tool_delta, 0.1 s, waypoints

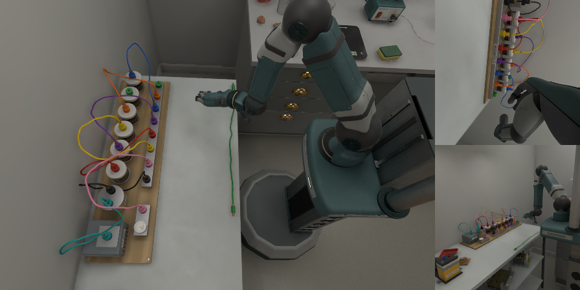R 12 852 637, -25 56 79, -97 -8 -24, 16, tips 17 25 106, 17 69 108, 6 43 74. Base. Camera 994, 5 90 44, 100 -6 0

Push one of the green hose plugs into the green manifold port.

R484397580531520523499t500500500i500500500m500500499 B500500500
